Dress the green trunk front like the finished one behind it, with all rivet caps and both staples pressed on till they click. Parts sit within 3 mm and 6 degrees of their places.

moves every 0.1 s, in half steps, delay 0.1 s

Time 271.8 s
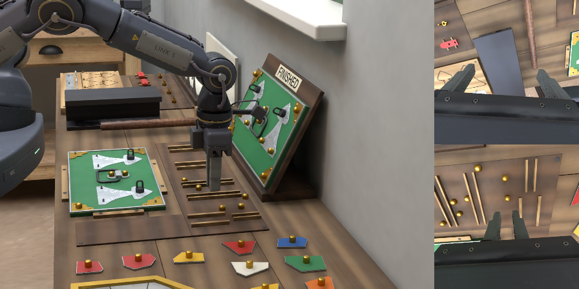C519 R499632576499600500521500402020e431541559 L445589724500600500487500401110e376501700

R505506499
hold
hold
R498508499
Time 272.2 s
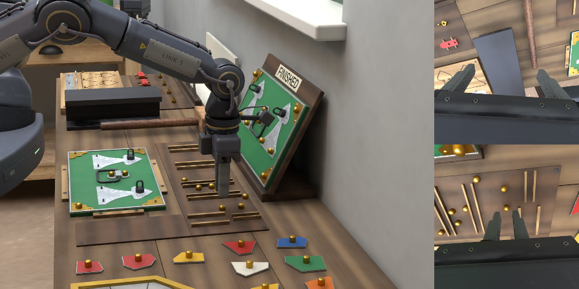C519 R501634576500600500521500402020e432542559 L445589724500600500487500401110e376501700

R498520499
R498532499
R500532500501500498500
R500528500
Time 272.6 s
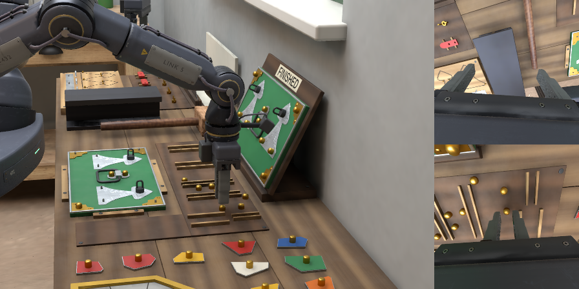C519 R501640577500600500521500402020e433544559 L445589724500600500487500401110e376501700

R498520499
R498510499
hold
hold
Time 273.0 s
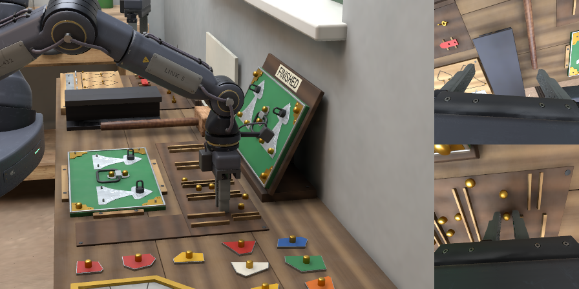C519 R501642577500600500521500402020e434546559 L445589724500600500487500401110e376501700

R498498499500500500480
hold
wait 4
R498496499
R497476498
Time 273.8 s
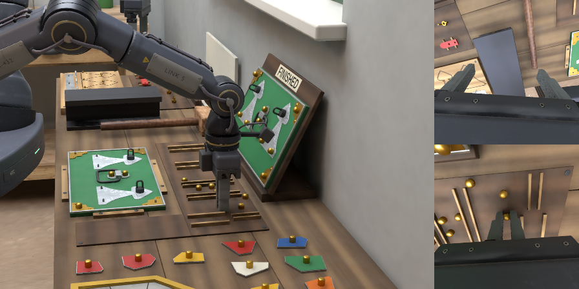C519 R501642577500600500521500402011e434546559 L445589724500600500487500401110e376501700

R491454499e487476490
R465442504
R435444507
R408462512
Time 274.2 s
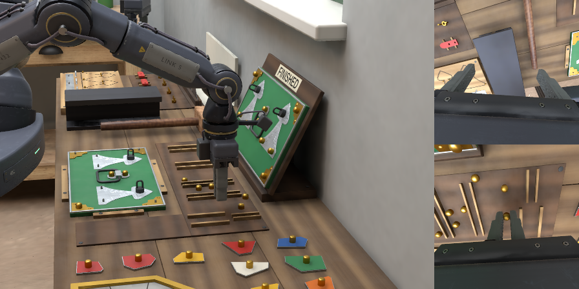C519 R497634577501600500521500402011e428536557 L445589724500600500487500401110e376501700

R394484513
R390500513
R394504513
R419512510
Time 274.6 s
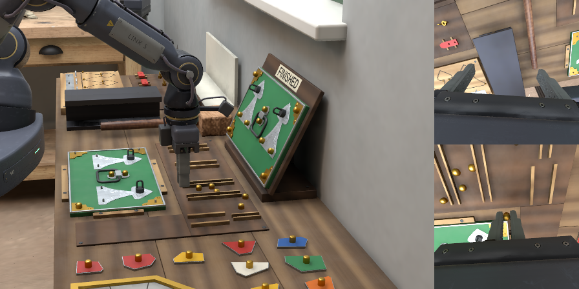C519 R476631580501600500521500402011e417523555 L445589724500600500487500401110e376501700

R452518506
R478516501
hold
hold
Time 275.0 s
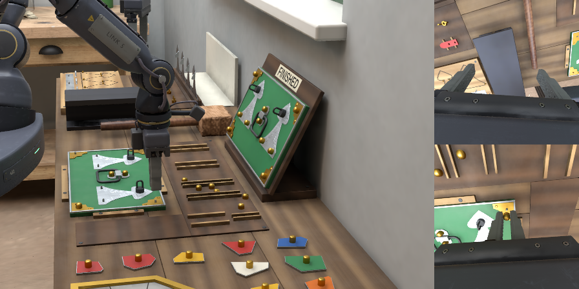C519 R467634582500600500521500402011e416521555 L445589724500600500487500401110e377501700

hold
R498506499
R498514499
R499520497
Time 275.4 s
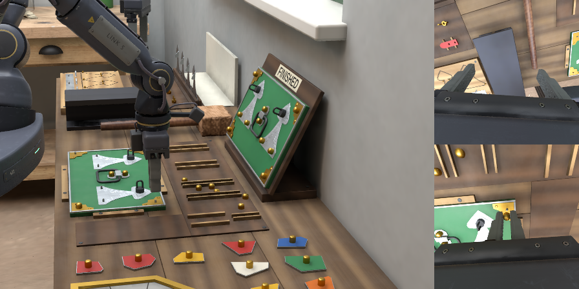C519 R467635582500600500521500402011e417522556 L445589724500600500487500401110e376501700

R501520498
R498518499
R498516499
R498514499500500500500
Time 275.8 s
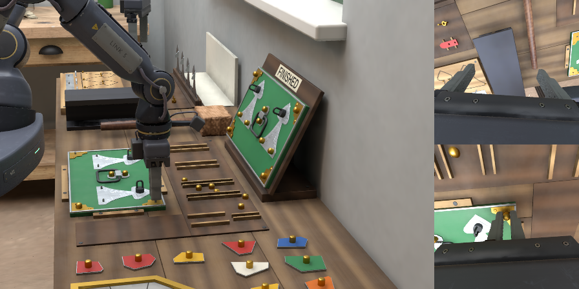C519 R467639581500600500521500402011e419524556 L445589724500600500487500401110e376501700

R498512499
R498512499
R498516499
hold
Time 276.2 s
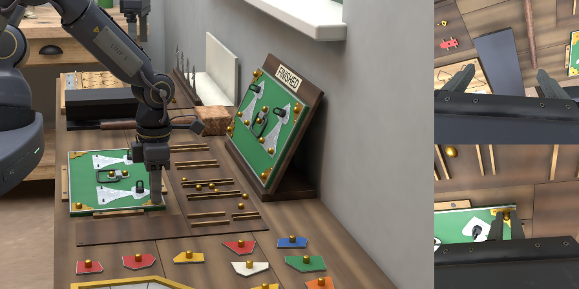C519 R467640581500600500520500402012e420525556 L445589724500600500487500401110e377501700

hold
R498506499
R497502498
R498500499
hold
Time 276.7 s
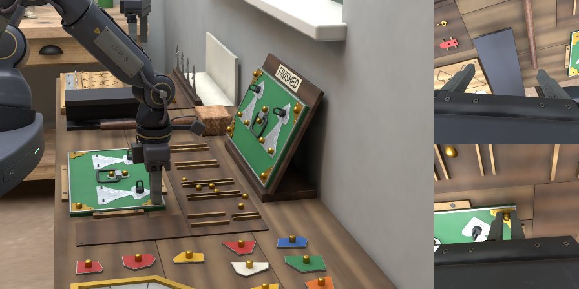C519 R467641581500600500520500402011e420525556 L445589724500600500487500401110e377501700

hold
hold
R498500499500500500511
hold
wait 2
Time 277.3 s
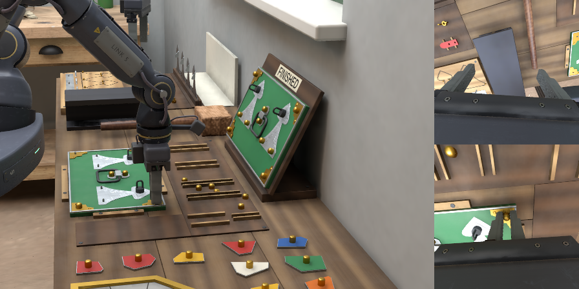C519 R467641581500600500520500402020e420525557 L445589724500600500487500401110e376501700

hold
hold
R498494499
R498478499
R503458499
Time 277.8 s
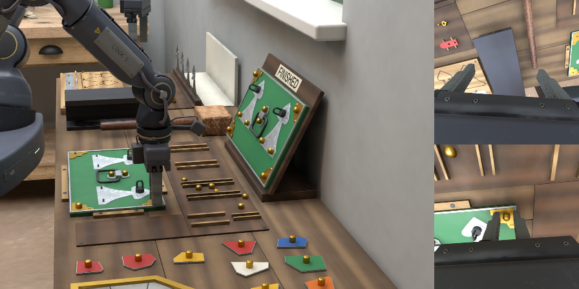C519 R467640581500600500520500402022e419524556 L445589724500600500487500401110e376501700

R529448499
R560450497
R587470494
R600488493
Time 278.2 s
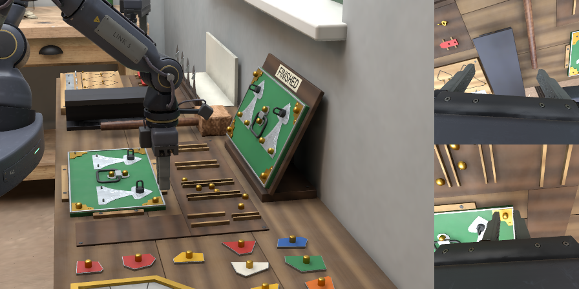C519 R476630581500600500520500402022e420525556 L445589724500600500487500401110e376501700

R602498494
R602498494
R599502494
R596506495
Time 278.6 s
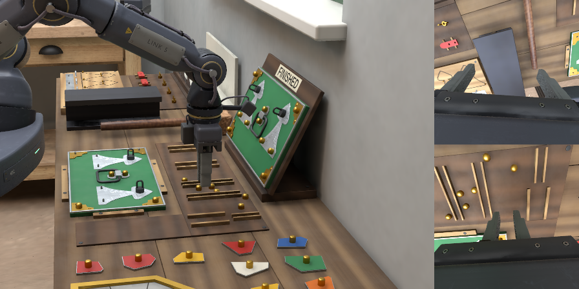C519 R497630580499600500521500402022e431539560 L445589724500600500487500401110e376501700

R570516496
R543522495
R516516496
hold
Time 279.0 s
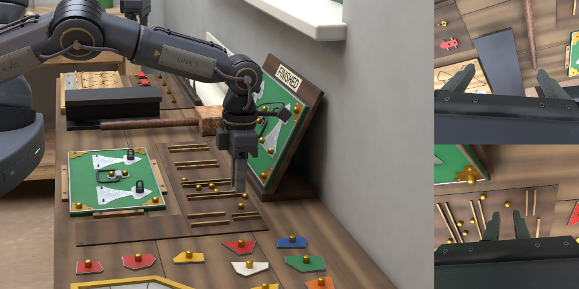C519 R510634579499600500520500402022e437551564 L445589724500600500487500401110e376501700

hold
hold
R500508500
R501520498
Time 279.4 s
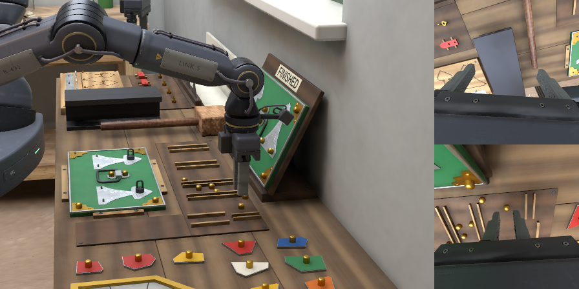C519 R510634579500600500520500402022e437552564 L445589724500600500487500401110e376501700

R501530498
R499532497501500498500
R498530499
R498522499
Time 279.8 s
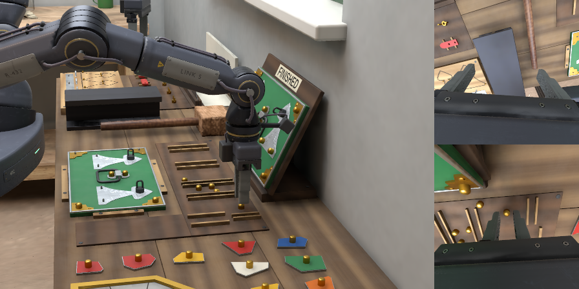C519 R511640579500600500521500402022e438555564 L445589724500600500487500401110e376501700

hold
hold
R497498498
hold
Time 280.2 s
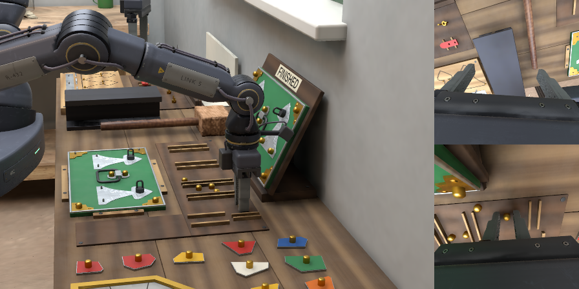C519 R511642579501600500520500402022e438556564 L445589724500600500487500401110e376501700

hold
R498498499500500500477
hold
hold
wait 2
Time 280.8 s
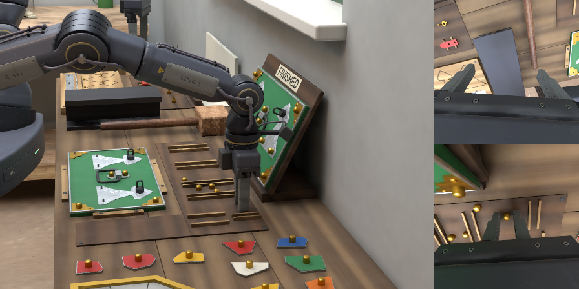C519 R511642579501600500520500402016e438556564 L445589724500600500487500401110e376501700

hold
R498496499
R498476499
R491454499
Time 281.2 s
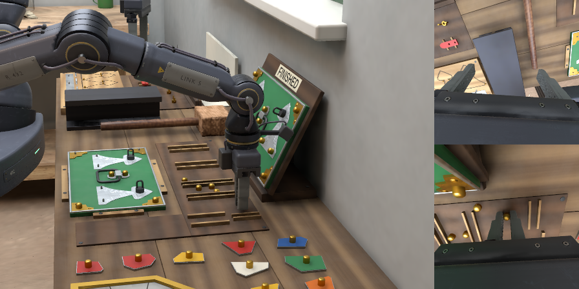C519 R511641579500600500520500402011e438555564 L445589724500600500487500401110e376501700

R462440501
R431444503e458412470
R403460502e447404463
R391484502
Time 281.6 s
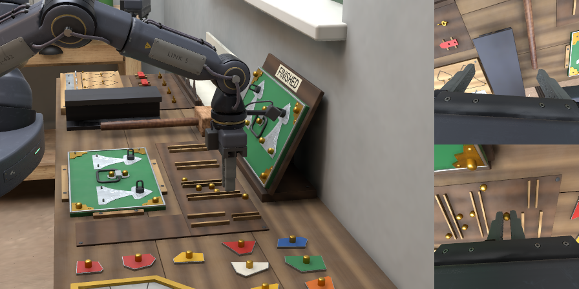C519 R499631579501600500520500402011e430539559 L445589724500600500487500401110e376501700

R384496502
R383500504
R380498505
R381500503
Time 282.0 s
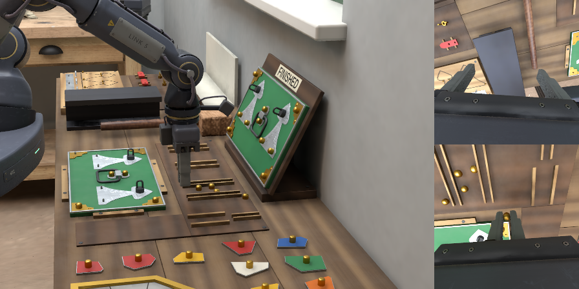C519 R476630581501600500520500402011e418523555 L445589724500600500487500401110e376501700

R384500502
R384500502
R389500503
R395504504
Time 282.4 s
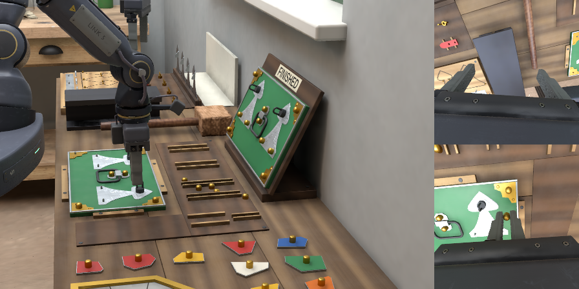C519 R452630582501600500520500402011e407514554 L445589724500600500487500401110e377501700

R419514502
R449520499
R477514500
R490506501
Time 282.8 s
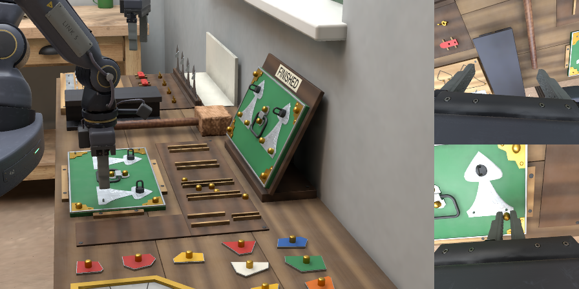C519 R440634582501600500520500402011e403511555 L445589724500600500487500401110e377501700

hold
hold
R499506497499500502500
R499514497
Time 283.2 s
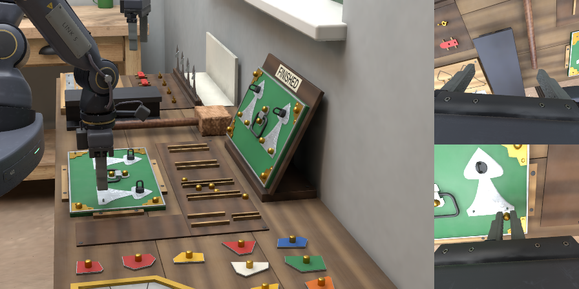C519 R440634582500600500520500402011e404511555 L445589724500600500487500401110e377501700

R501520498
R501520498
R499518497
R498516499
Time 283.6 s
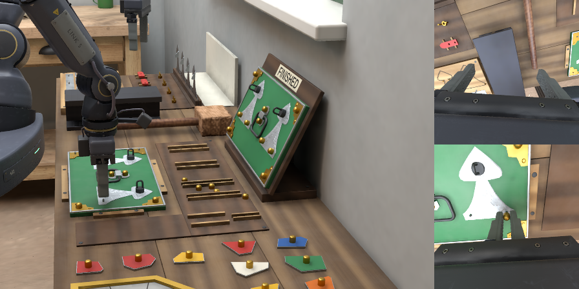C519 R441638582500600500520500402011e408514557 L445589724500600500487500401110e377501700

R498514499
R498512499
R498512499
R498516499
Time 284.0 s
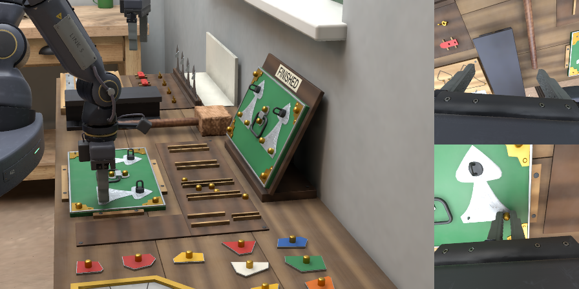C519 R441640582500600500520500402012e409514557 L445589724500600500487500401110e377501700

hold
hold
R497506498
R497500498
hold
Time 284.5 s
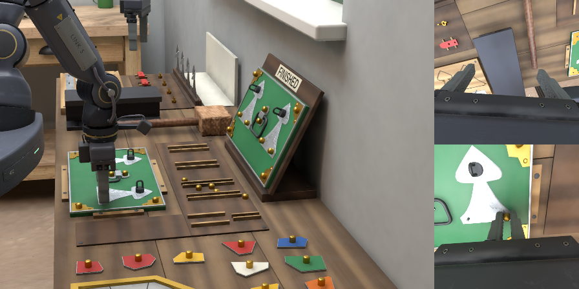C519 R441641582500600500520500402011e409515558 L445589724500600500487500401110e377501700

R497500498
hold
hold
R498500499500500500511
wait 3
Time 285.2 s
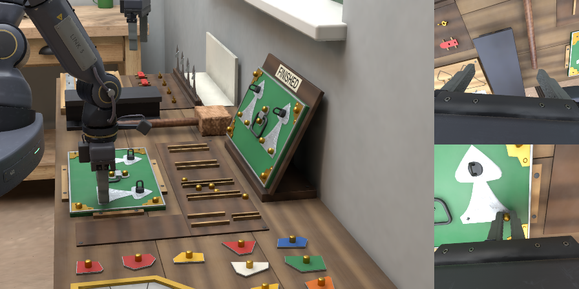C519 R441641582500600500520500402011e409515558 L445589724500600500487500401110e377501700

hold
R498498499
R498496499
R496482502
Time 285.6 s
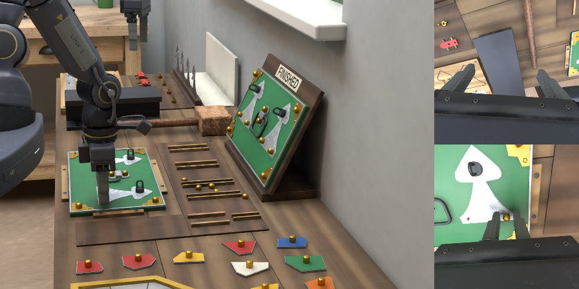C519 R441641582500600500520500402022e409515557 L445589724500600500487500401110e377501700

R495470509
R491478518
R490500524
R494514517
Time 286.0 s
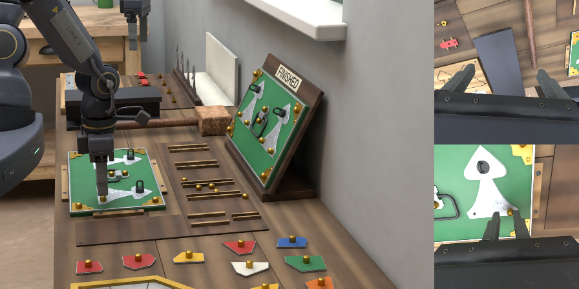C519 R440637585500600500520500402022e407513559 L445589724500600500487500401110e377501700

R497514505
R498514499501500498500
R498518499
R497518498
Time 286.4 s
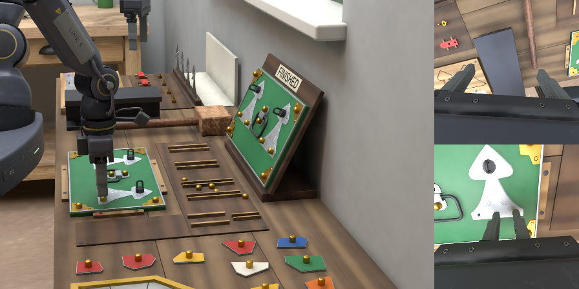C519 R439638586501600499520499402022e408513560 L445589724500600500487500401110e377501700

R497516498
R497506498
R497496498
hold
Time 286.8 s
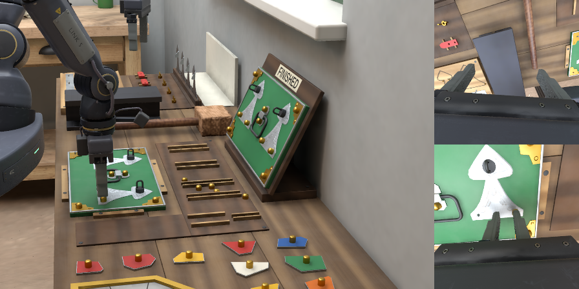C519 R439638586500600499520499402023e408513560 L445589724500600500487500401110e377501700

R498496499
hold
hold
R502480501500504500500
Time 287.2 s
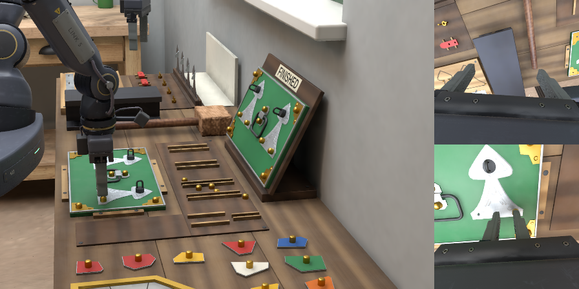C519 R439638586500600500520500402022e407513559 L445589724500600500487500401110e377501700

R509462508500510500500
R534456525500524500500e493494500
R557466541500538500500
R564482545500548500500
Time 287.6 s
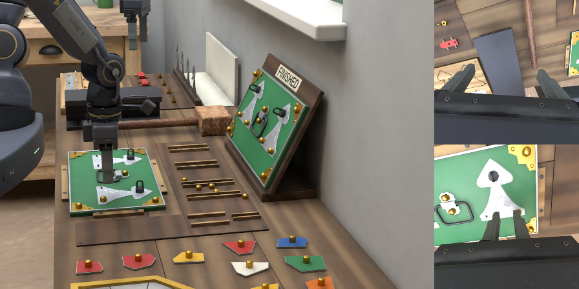C519 R446631591500600500504500400022e406512560 L445589724500600500487500401110e377501700

R559494542500554500500
R551498535500558500500
R546500532501558498500
R544500531501560498500
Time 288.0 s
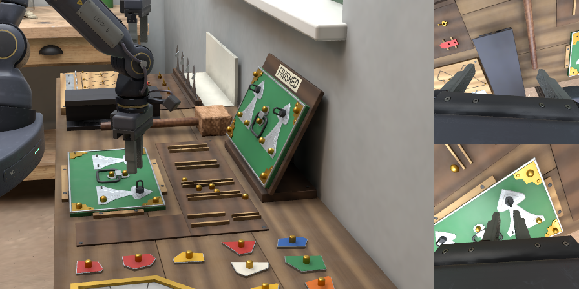C519 R458630599500600500465500406022e412515569 L445589724500600500487500401110e377501700

R544500531501560498500
R548498533500558500500
R555500540500558500500
R564502545500552500500
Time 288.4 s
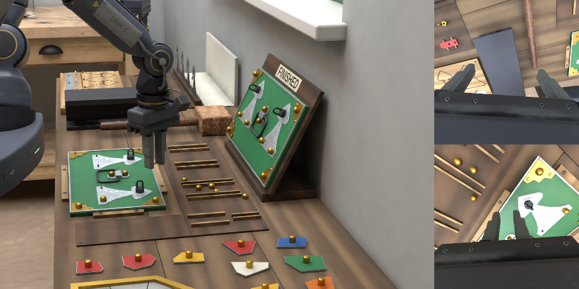C519 R468630606500600500430499429022e416519579 L445589724500600500487500401110e376501700

R569508549501544498500
R552516538501528498500
R530522520501516498500
R512516507
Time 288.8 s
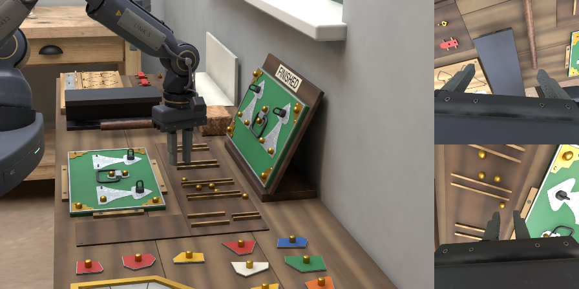C519 R479633614500600500415500447022e422528587 L445589724500600500487500401110e376501700

hold
hold
hold
R498510499
R498520499
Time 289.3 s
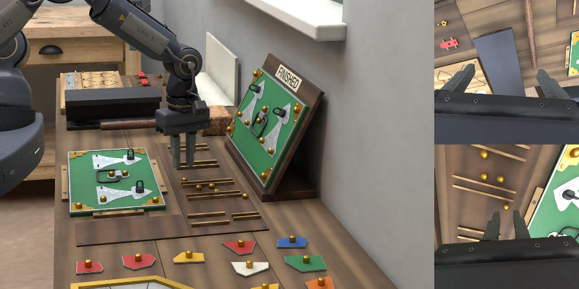C519 R480634614500600500415500447022e423529587 L445589724500600500487500401110e376501700

R499530497
R499532497
R498528499
R498520499
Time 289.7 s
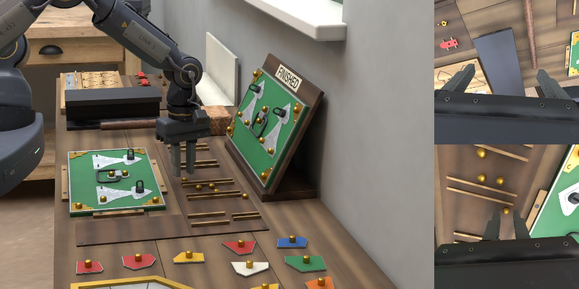C519 R480640614500600500415500447022e425532588 L445589724500600500487500401110e376501700

R497510498
hold
R498500499
hold
